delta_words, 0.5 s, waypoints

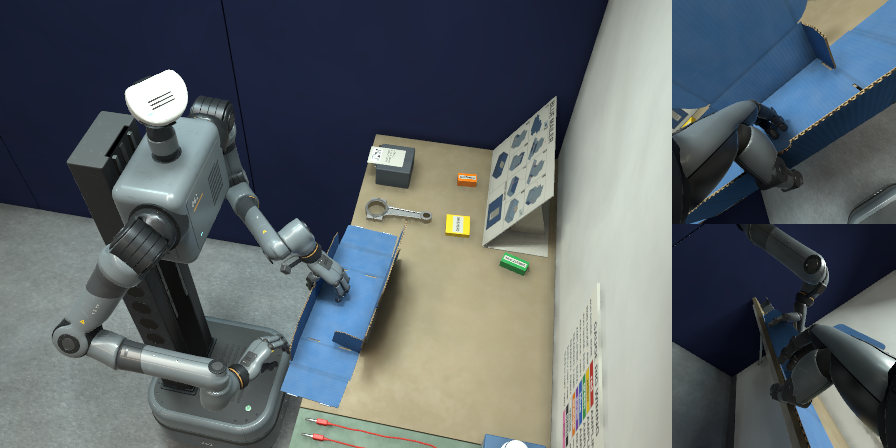R -195 1592 874, 56 77 32, 35 -56 75, 31, tips 17 23 123, 26 71 125, 6 71 124, -15 71 121. L -68 1583 1071, -13 99 4, -94 -14 31, 65, tips 17 -7 123, 27 -89 124, 6 -87 124, -16 -82 121. Base. Camera 2406, -2 77 64, 100 2 0

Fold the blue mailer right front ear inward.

R right 41 up 20 away 4 tipaway 4 ccw 6 tipleft 15 open 1t500500500i500500500r500501500 L left 2 down 6 away 1 tipaway 1 tipleft 1 close 2t500499500i500502500m500501500r500500500 B500500500
